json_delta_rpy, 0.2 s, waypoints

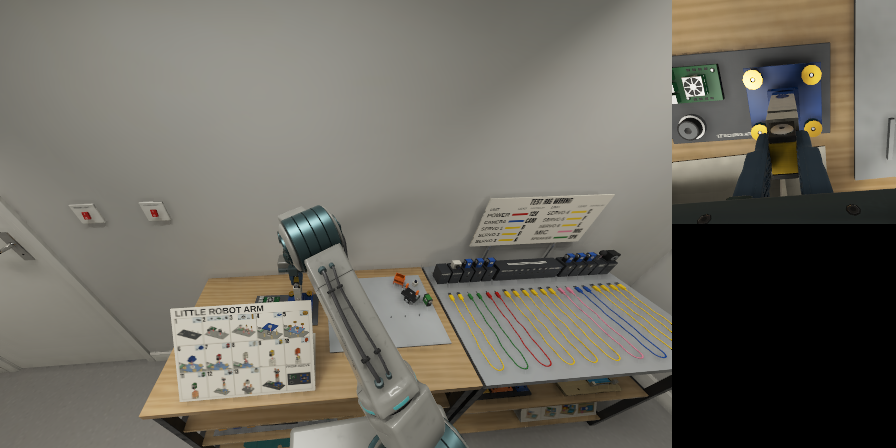R 608 217 183, -1 1 -100, -9 -100 0, 19. Base. Camera 12 140 857, 81 -10 -57, -12 -99 0

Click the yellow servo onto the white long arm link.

{"arm": {"position": {"x": -0.8, "y": 0.2, "z": 3.6}, "rotation": {"roll": 0.1, "pitch": 0.0, "yaw": 0.0}, "grip": 0.00}}
